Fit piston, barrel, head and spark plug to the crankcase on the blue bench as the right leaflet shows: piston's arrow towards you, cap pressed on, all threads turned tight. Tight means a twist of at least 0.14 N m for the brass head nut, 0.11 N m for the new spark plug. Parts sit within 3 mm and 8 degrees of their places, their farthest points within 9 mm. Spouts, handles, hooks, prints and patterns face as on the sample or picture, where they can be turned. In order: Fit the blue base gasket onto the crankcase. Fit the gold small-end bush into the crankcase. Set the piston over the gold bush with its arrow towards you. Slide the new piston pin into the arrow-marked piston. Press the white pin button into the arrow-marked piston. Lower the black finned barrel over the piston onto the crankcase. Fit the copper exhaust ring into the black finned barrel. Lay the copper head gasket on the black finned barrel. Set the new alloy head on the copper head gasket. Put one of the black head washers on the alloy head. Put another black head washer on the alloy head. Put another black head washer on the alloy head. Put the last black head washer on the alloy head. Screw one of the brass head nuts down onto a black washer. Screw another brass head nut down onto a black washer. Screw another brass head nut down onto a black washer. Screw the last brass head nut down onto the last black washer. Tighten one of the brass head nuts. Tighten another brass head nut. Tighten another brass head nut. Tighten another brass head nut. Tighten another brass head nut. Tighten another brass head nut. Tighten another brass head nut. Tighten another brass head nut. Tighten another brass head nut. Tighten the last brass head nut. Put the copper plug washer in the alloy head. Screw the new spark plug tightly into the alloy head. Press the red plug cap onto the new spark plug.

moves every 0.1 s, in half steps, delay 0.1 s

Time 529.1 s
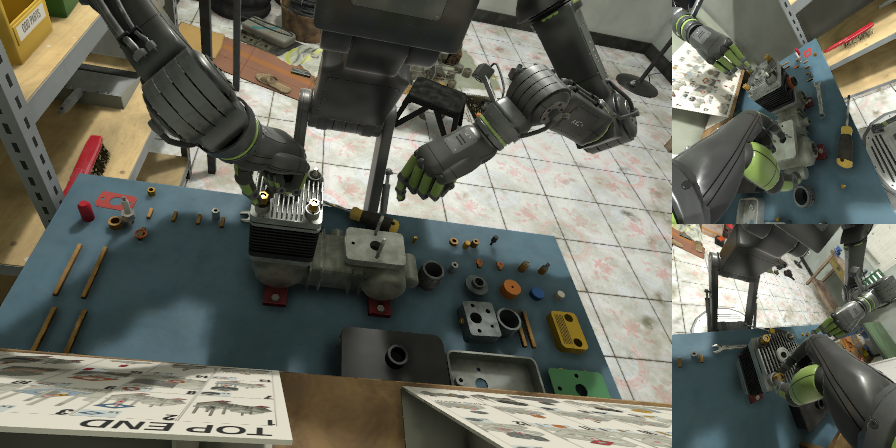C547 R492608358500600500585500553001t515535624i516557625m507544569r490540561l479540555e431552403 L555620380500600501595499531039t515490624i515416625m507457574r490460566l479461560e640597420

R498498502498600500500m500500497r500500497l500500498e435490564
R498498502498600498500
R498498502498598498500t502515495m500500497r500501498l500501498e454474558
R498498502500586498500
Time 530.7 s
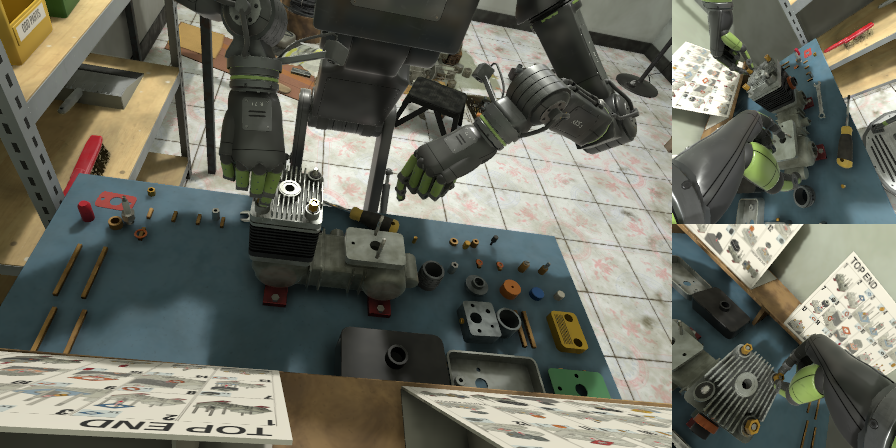C547 R491608358500600499516499401001t515535624i516558625m507545563r490543556l478542551e418551416 L555620380500600501595499531039t515490624i515416625m507457574r490460566l479461560e640597420

R498498502500494500500t501505498i501494498
R499498504500464500500t500499500i500501500
R501498504502430500500t500497500i499503500
R500498502500420500500t499495500i499504500e486488523 Le500500502
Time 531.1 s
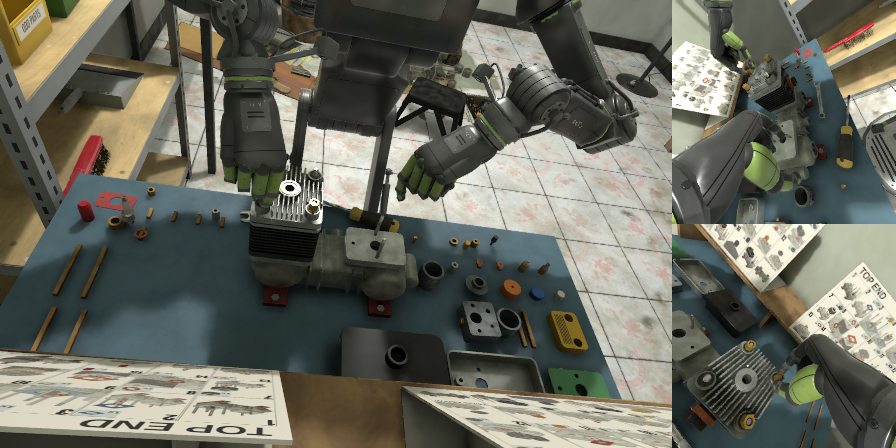C547 R491608358500600501542501409004t515534624i516561626m507545562r490543556l478542551e416550420 L555620380500600501595500531039t515490624i515416625m507457574r490460566l479461560e640597420

R500496500498424498500
R500496500500426500500
R502498500500426500500t500499500m500500501
R504498501500426500500m500500502r500499501l500499501e513530481 Le502500500
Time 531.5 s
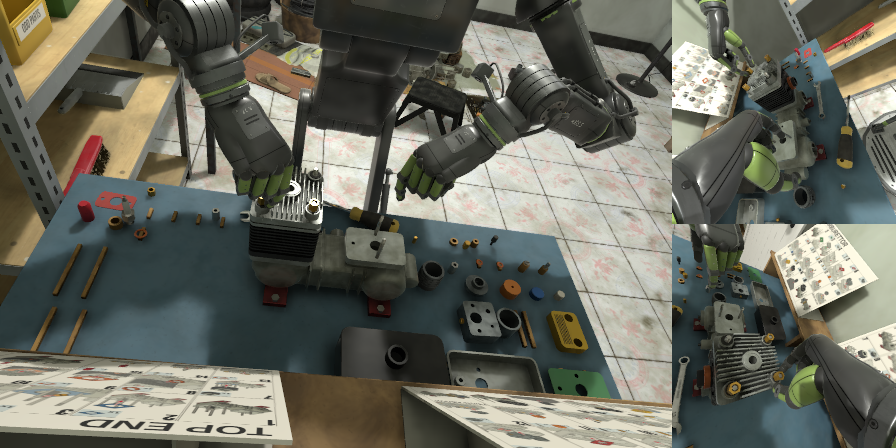C547 R491608358500600500584500446009t514530624i515563626m507545563r490543556l478542551e416550420 L555620380500600501595499531039t515490624i515416625m507457574r490460566l479461560e640597420

R503498504500422500500m500499505r500498504l500498504
R503498504500412500500i500501500m500498507r500499503l500499503
R502496502500406500500m500500505r500499506l501499505
R503498504500406498500m499501504
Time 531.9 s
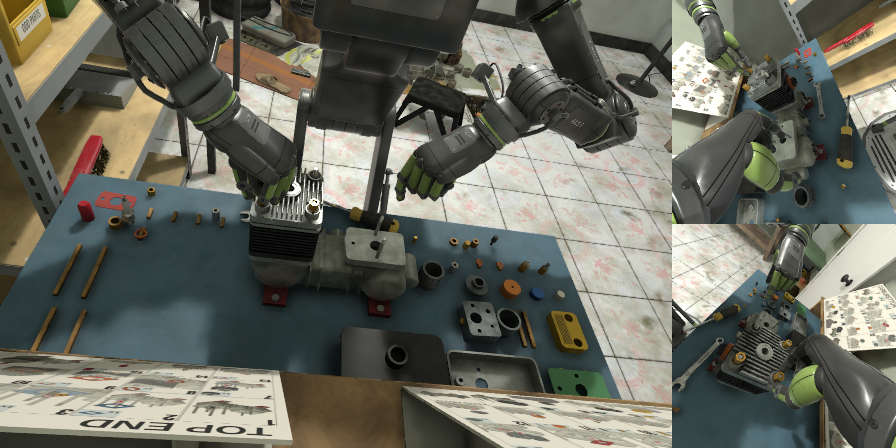C547 R491608358500600500600500499009t514530624i515564626m507544569r490542559l478540554e420555415 L555620380500600501595499531039t515490624i515416625m507457574r490460566l479461560e640597420

R503498504498406498500m499500502r500500504l500500503
R503498504498406500500m500500502r500500502l500500502
R500498502500434502500m500500502r500500502
R500498502500472502500m500500502
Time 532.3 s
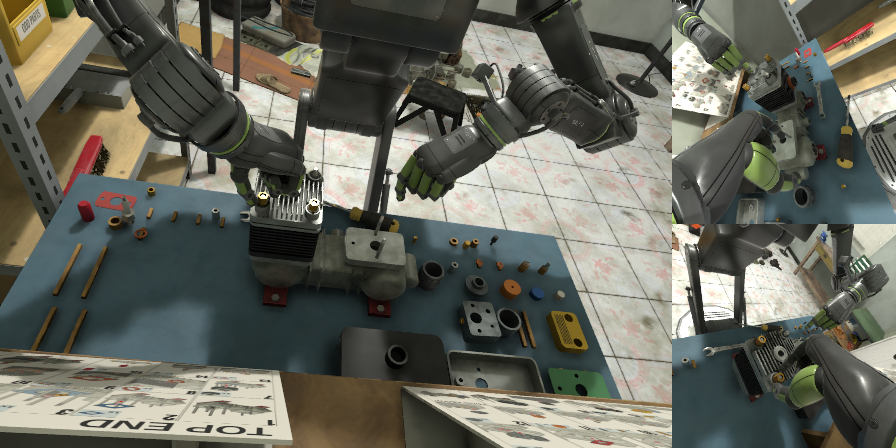C547 R492608358501600500576499565010t514530624i515565626m506544572r490541564l478540558e434558401 L556620380500600501595499531039t515490624i515416625m507457574r490460566l479461560e640597420

Rr500499501l501500501
Rm500500501r500499501
Rt500501501i500496500m500500501
Rt500504501i500494500
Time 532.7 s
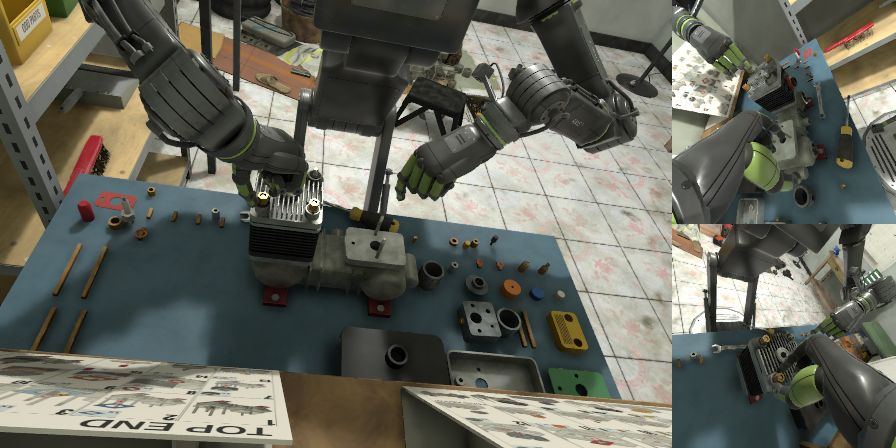C547 R492608358501600500574499567010t514530624i515564626m506544573r490540566l479540559e435558400 L555620381500600501595499531039t515490624i515416625m507457574r490460566l479461560e640597420

Rt501505500i501494500
Rt501506500i501493500l500499500
Rt500506500i500498500
Rt500504499i500494498
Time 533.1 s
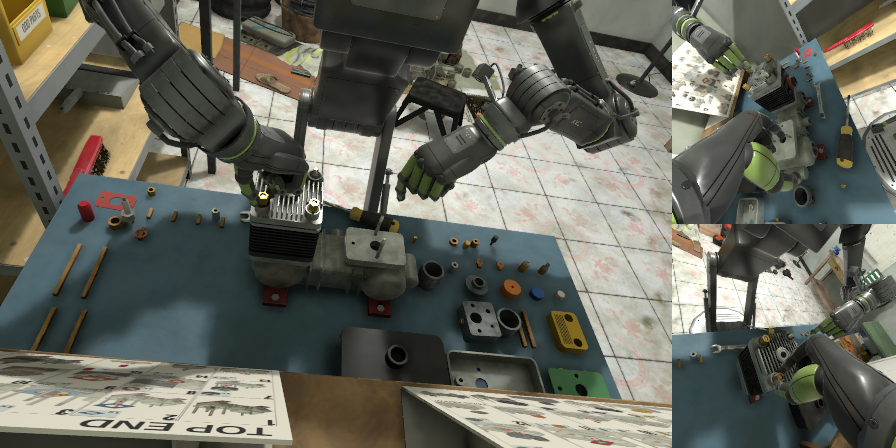C547 R492607358501600500574499567002t515534625i516559627m506544574r490540566l478539559e435558400 L556620380500600501595499531039t515490624i515416625m507457574r490460566l479461560e640597420

Rt501511496i502488495m500500498r500500498l501501498
Rt502516494i503482493m500500497r500500497
R500498502500502500500t502517494i503482493m500500497r500500497l501500497e502492498
R500496502500530500500t502517494m500500497r500500497l500500498
R498496502498568500500m500500497r500500497l500500498
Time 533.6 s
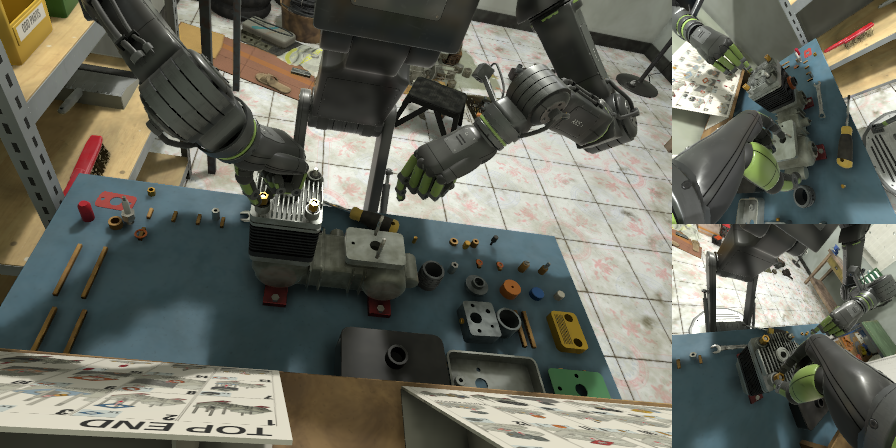C547 R492608358500600500576499565001t515535625i516557626m506544571r490540563l479539557e435557400 L556620380500600501595500531039t515490624i515416625m507457574r490460566l479461560e640597420

R498498502498590500500m500500497r500500497l500501498
R498498502500596500500m500500497r500500497l501501498e443492560
R498496500500568498500 Le498504500
R500496500500528498500t505516494m500500497r500501497l500501498
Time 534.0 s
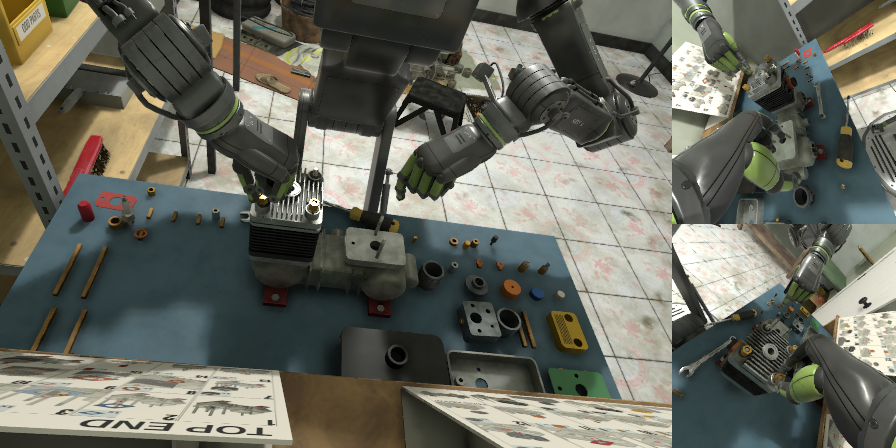C547 R492608358500600500600500503000t512536624i516558626m506544567r490540559l479540554e422556413 L555620381500600500595500531039t515490624i515416625m507457574r490460566l479461560e640597420

hold
Rt507517494m500500497l500501498
R498496500498502500500
R498496500498530500500m500501498r500501499e485486517
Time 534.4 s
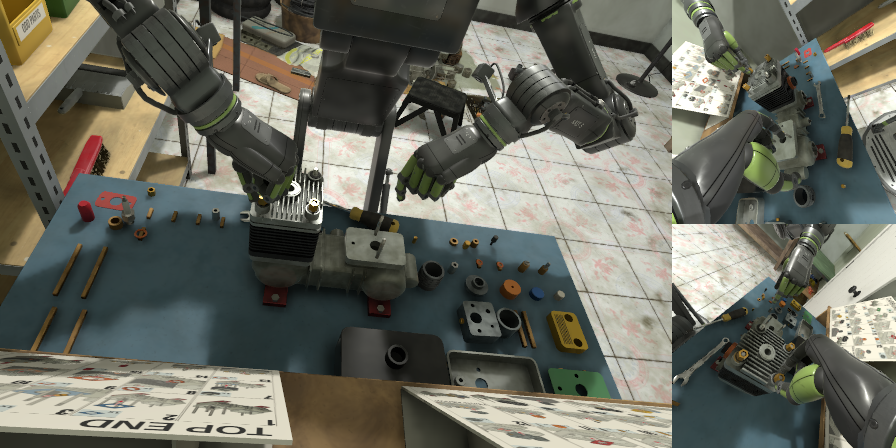C547 R492608358501600500600499500001t512535624i516558626m507545564r490541557l478542551e421557413 L556620380500600501595499531039t515490624i515416625m507457574r490460566l479461560e640598420

R498498500500566502500
R496498501500582500500
R496496501498580500500t507517494r500502499
R496498501498572500500
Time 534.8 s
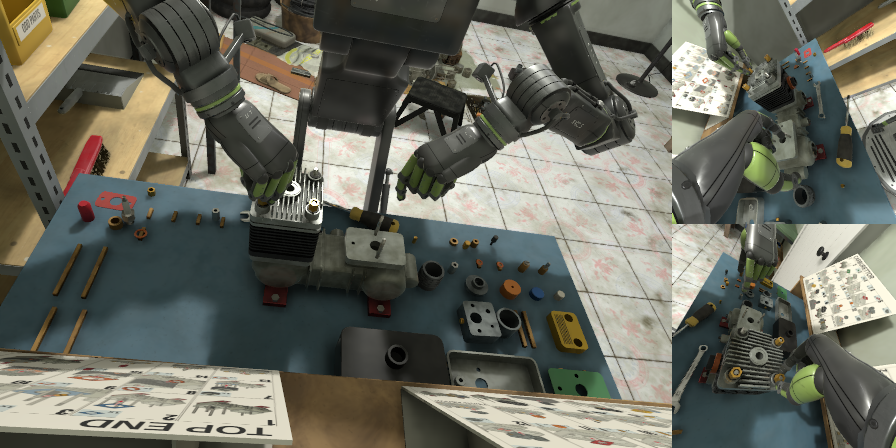C547 R492608358500600500586500449001t511535624i516558626m507546563r490542556l478542551e416553420 L556620381500600501595499531039t515490624i515416625m507457574r490460566l479461560e640598420

R498496498498546498500
Rt509517494
hold
R504496507500500502500
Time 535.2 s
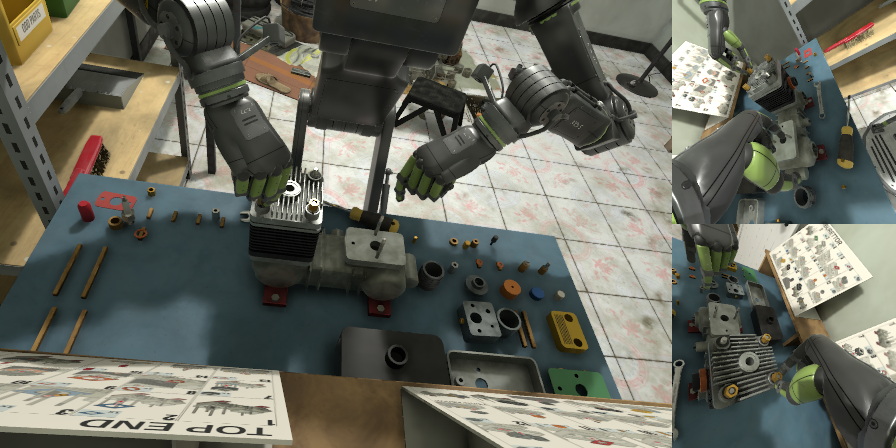C547 R491608357501600499574499433000t513536624i516557625m507545563r490543556l478542551e415552422 L555620380500600501595499531039t515490624i515416625m507457574r490460566l479461560e640598419

hold
Rt505512496i502488495
Rt502504499i501496499
Rt500499500i500501500
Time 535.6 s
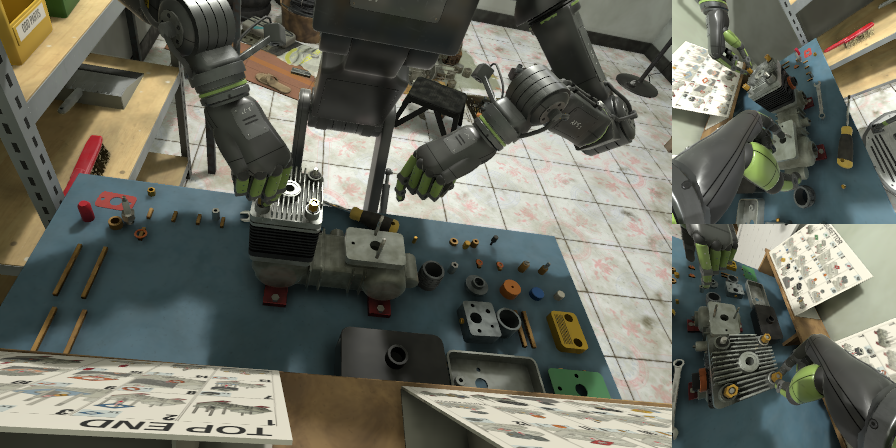C547 R491608357500600499574499432000t513537624i516557625m507545563r490543556l478542551e415552422 L555620380500600501595499531039t515490624i515416625m507457574r490460566l479461560e640598420

Rt501497500i500503500
Rt501495500i499504500
Rt502493500i499506499m500498504r500498504l501498502
Ri499505499m500499504l501497503
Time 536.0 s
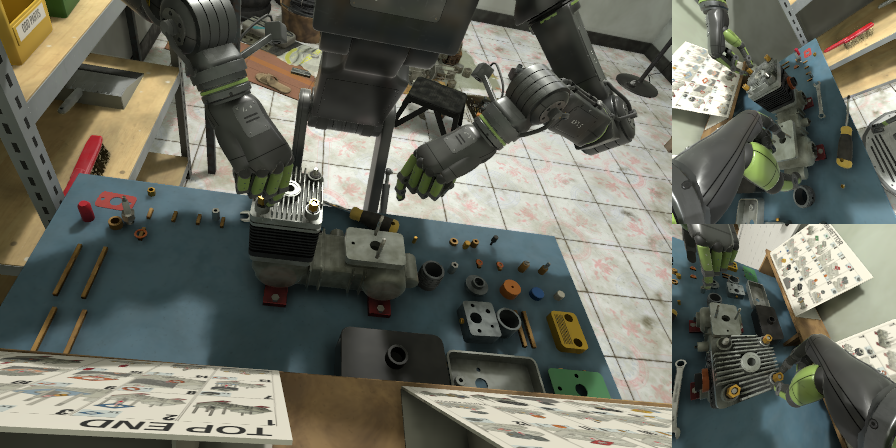C547 R491608358500600499574499433008t514531624i515563626m507545564r490542557l479541552e415552422 L555620381500600501595499531039t515490624i515416625m507457574r490460566l479461560e640598420

Rt501497501i500503500m500500505r500498507l500498505
R500496502m500500503r500500504
R501478504i500499500r500500502
R501460504m500498504r500500502l500500502
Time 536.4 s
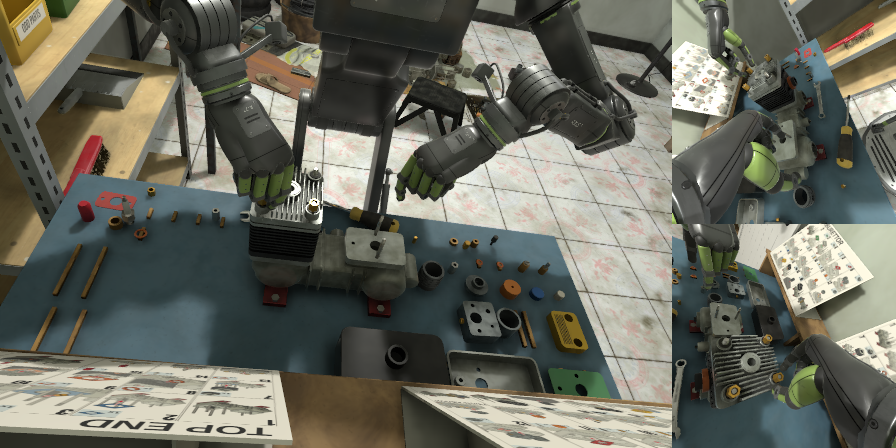C547 R491607358500600500574500433013t515528625i515566626m507544568r491541563l478539556e415552422 L555620380500600501595499531039t515490624i515416625m507457574r490460566l479461560e640598420

R500470502m500499504r500499503
Rr499500502
R502498502m500500502r499500502l501500502
Rm499501502r500500501
